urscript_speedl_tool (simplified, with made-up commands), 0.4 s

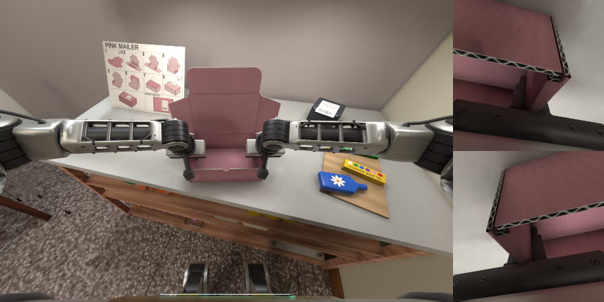R 114 431 354, -1 91 42, -100 0 -2, 9. L -121 432 350, -1 91 42, -100 0 -2, 9. Base. Head 0 49. Camera 457, 0 75 66, 100 0 0

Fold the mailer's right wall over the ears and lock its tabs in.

right: speedl(in_tool([-0.026, -0.001, 0.012, 0.02, 0.00, 0.03]), a=5)
right: rq_move(255)
left: speedl(in_tool([-0.035, -0.001, 0.017, 0.02, 0.00, 0.03]), a=5)
left: rq_move(255)
set_base([0.000, 0.000, 0.000])
set_head([0.00, 0.00])
